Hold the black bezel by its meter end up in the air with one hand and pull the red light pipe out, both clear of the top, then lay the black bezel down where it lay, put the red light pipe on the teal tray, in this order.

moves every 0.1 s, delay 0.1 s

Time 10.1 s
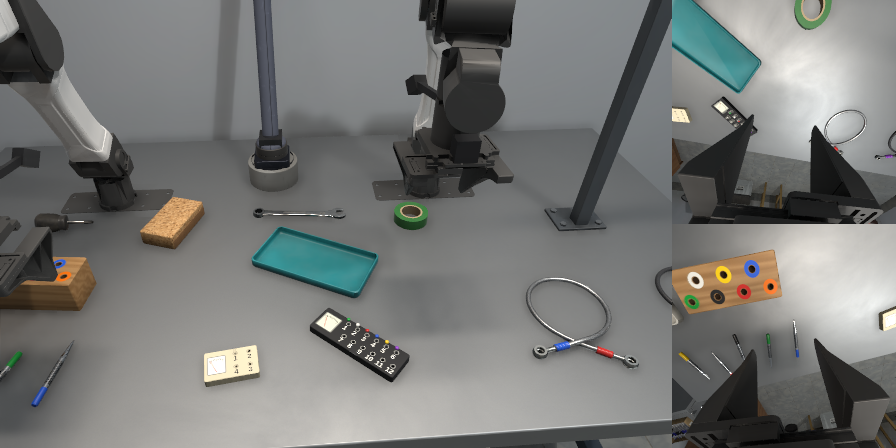C538 R404609360501600499600499507075 L537598393499600499600501507075

hold
L499501498500503499500
L498502496500508498500
L495505492500514497500
L492507489500521497500
L490508486500525496500
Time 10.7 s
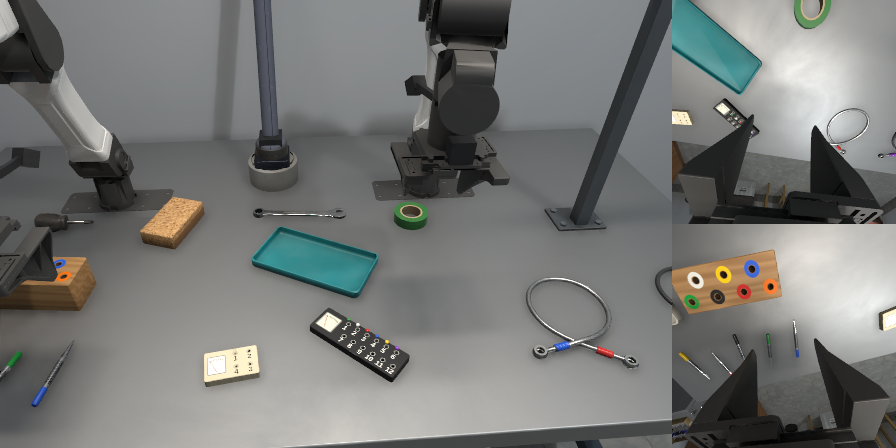C538 R404609360501600499600499507075 L536598392500600500600500503075

L489509484500528496500
L488509484500529496500
L488509485500530495500
L488509486500531495500
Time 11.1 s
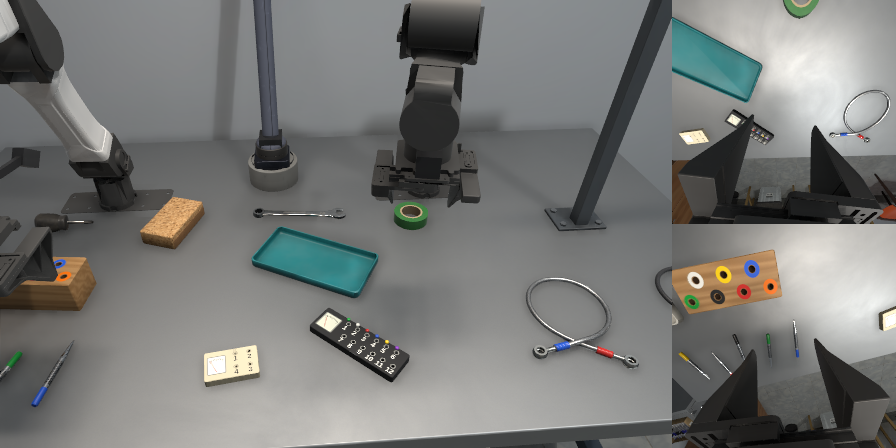C538 R404609360501600499600499507075 L532601389502600501598498479075

L489508486501531495500
L489508486501531495500
L489508485501531495500
L489508486501531495500
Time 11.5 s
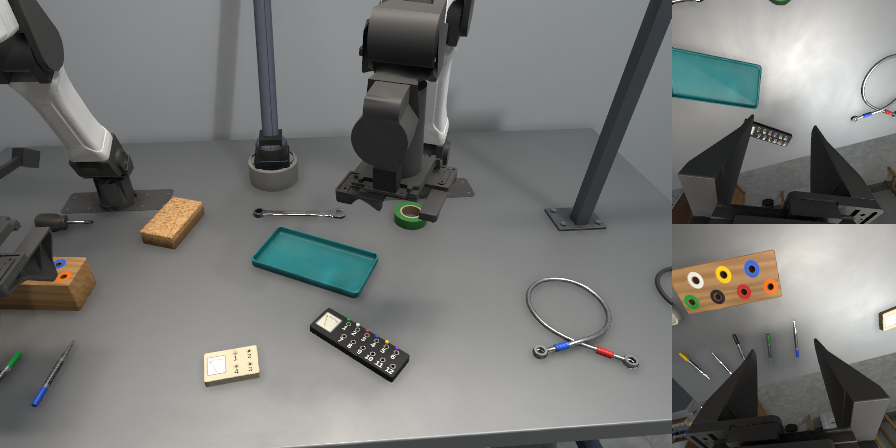C538 R404609360501600499600499507075 L527603385507600501586495450075

L489508485501531495500
L489508485501531496500
L489508485501531496500
L489508485501531496500
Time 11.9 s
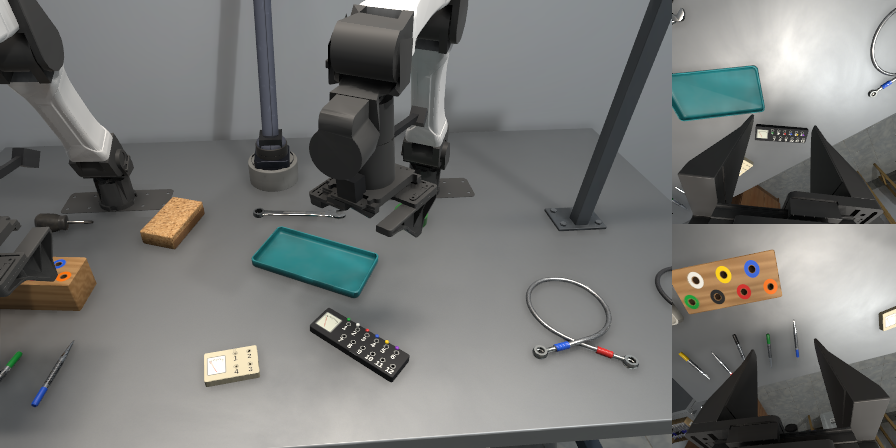C538 R404609360501600499600499507075 L522606382511599501569493428075

L489507485501531495500
L488507484501531495500
L488507484501531495500
L488508484501531495500
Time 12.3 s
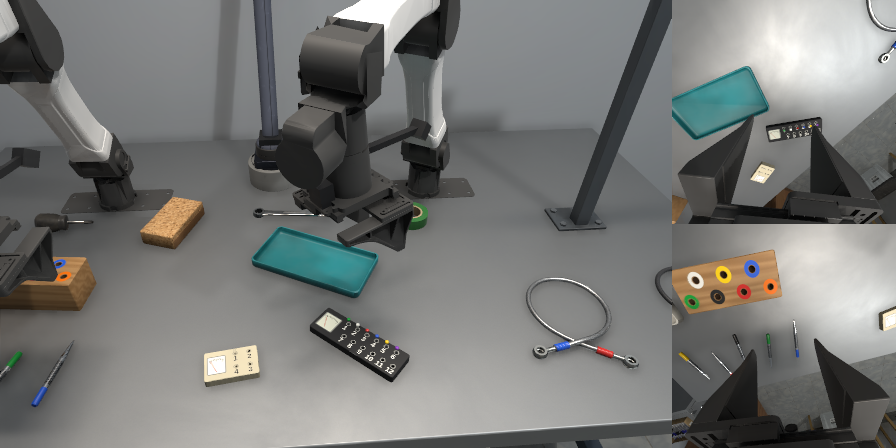C538 R404609360501600499600499507075 L519608380514599499549493413075

L487508484501531495500
L487508484501531495500
L486508483501531495500
L487508483501532495500
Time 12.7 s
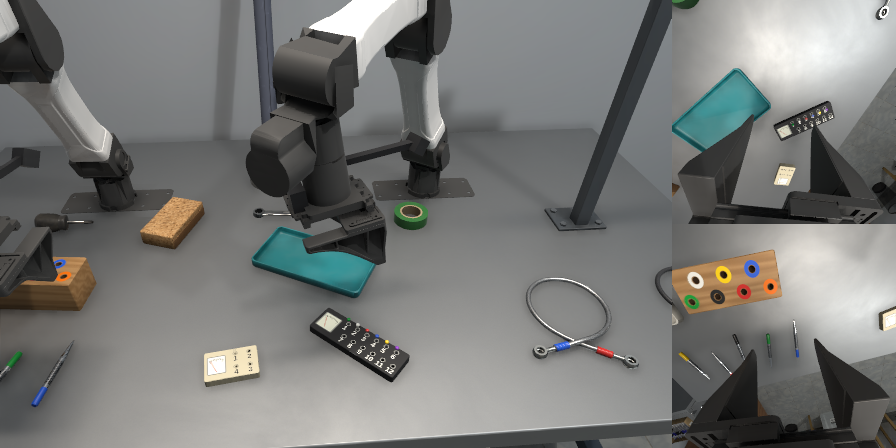C538 R404609360501600499600499507075 L515610377517598497523493403075

L487509483502532495500
L487510483502532495500
L487510484502532495500
L487511484502532495500
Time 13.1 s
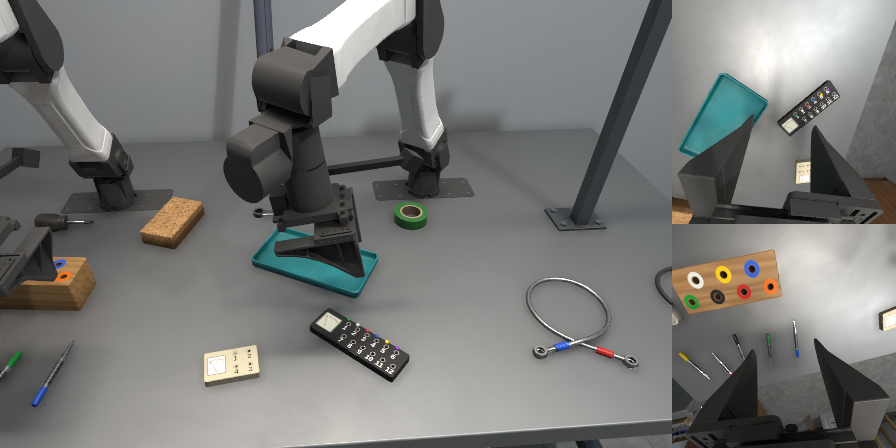C538 R404609360501600499600499507075 L510613373520598494491496401075

L486513483502532496500
L485518482502532496500
L485524482501532496500
L485527483501530496500
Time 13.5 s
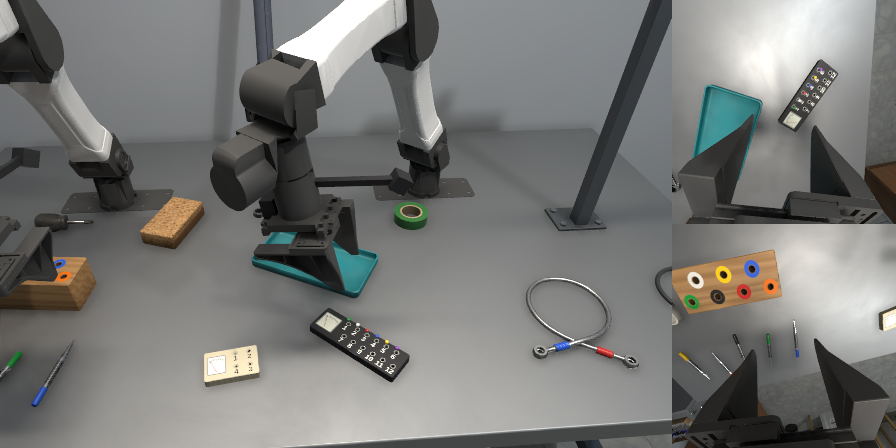C538 R404609360501600499600499507075 L507617370522597492467499406075

L486526483500527497500
L487520484499523498500
L490514486498517499500
L493508489498512499500
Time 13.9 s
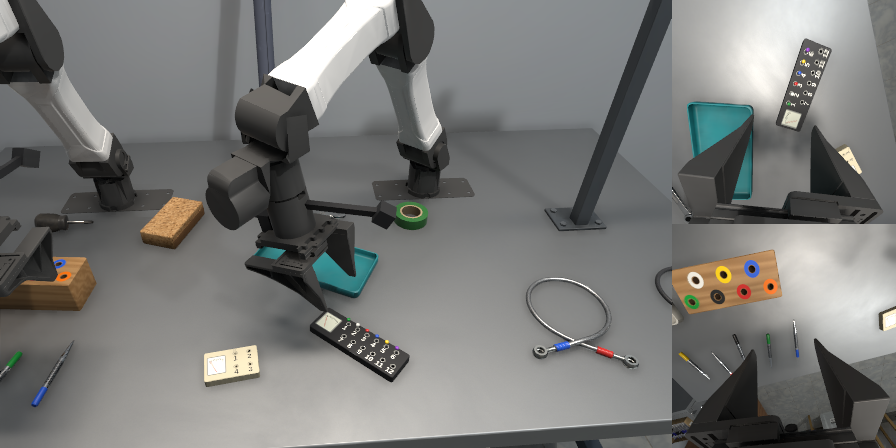C538 R404609360501600499600499507075 L503625367522597488443503418075

hold
hold
hold
hold
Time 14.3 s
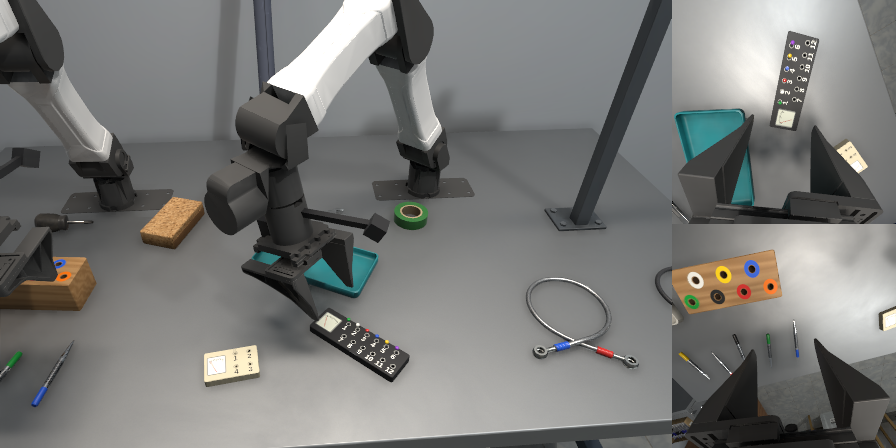C538 R404609360501600499600499507075 L502626366521597486437503422075

hold
L500509495500501499491
L501517493500502499500
L501528492500502498500
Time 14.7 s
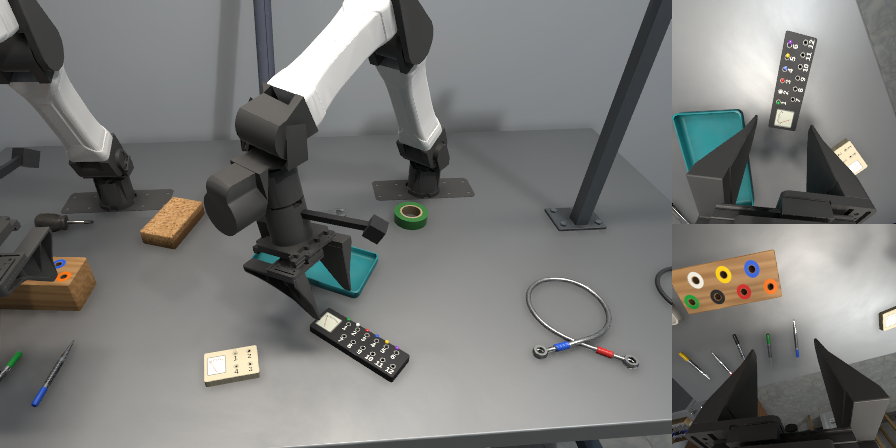C538 R404609360501600499600499507075 L502627365522597486437503422066

L500533493
L499530493
L499522492
hold
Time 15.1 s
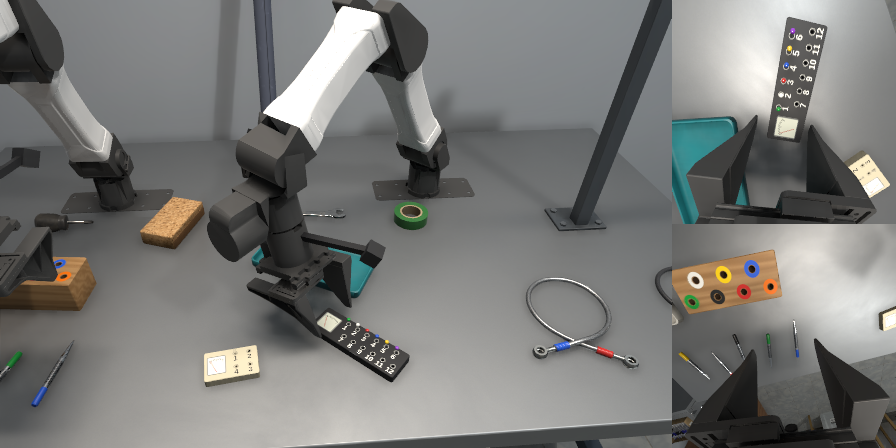C538 R404609360501600499600499507075 L503636365523596488436506423066

hold
hold
hold
hold
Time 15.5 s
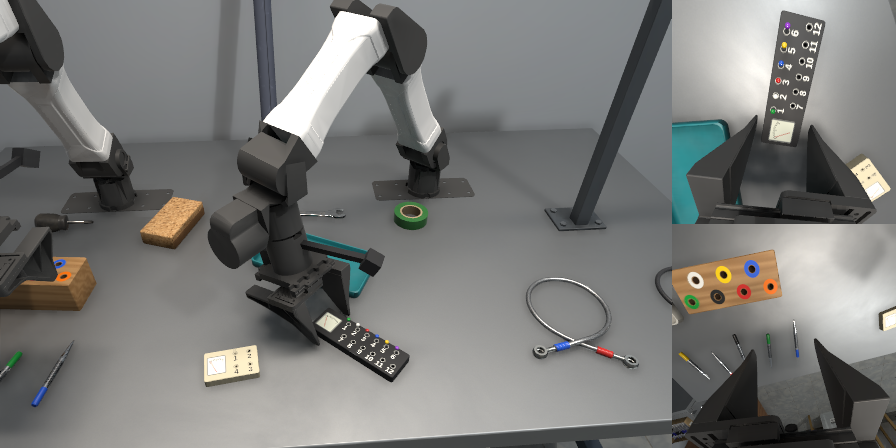C538 R404609360501600499600499507075 L502637364522596486436504423066

L501502498500501499460
L501502498500501499460
L501501498500501499460
L501501498500501500490
